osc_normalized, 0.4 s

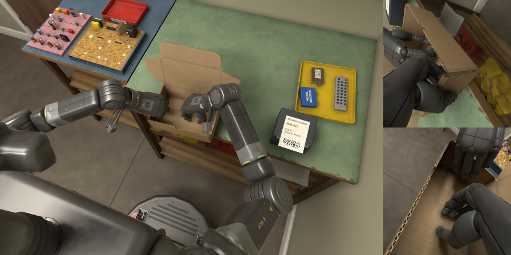R 464 -25 797, 0 0 -100, 1 100 0, 22, tips 16 28 123, 21 63 124, 4 66 124, -13 68 122, -28 70 109. L 451 117 820, 49 21 -85, -7 98 20, 4, tips 20 -40 124, 23 -60 125, 3 -58 119, -13 -56 121, -18 -33 78. Base. Camera 88 -228 1621, 37 22 -90, 36 -93 -7

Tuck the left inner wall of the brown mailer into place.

[0.000, 0.000, 0.000, 0.000, 0.000, 0.000, 0.60, 0.000, 0.000, 0.000, 0.000, 0.000, 0.000, 0.000, 0.000, 0.000, 0.000, 0.000, 0.000, 0.000, 0.000, 0.000, 0.000, 0.000, 0.000, 0.000, 0.000, 0.000, 0.92, -0.025, 0.157, 0.060, 0.000, -0.074, 0.020, -0.004, -0.044, 0.045, -0.011, -0.061, 0.025, 0.000, 0.000, 0.000, 0.000, 0.000, 0.000]
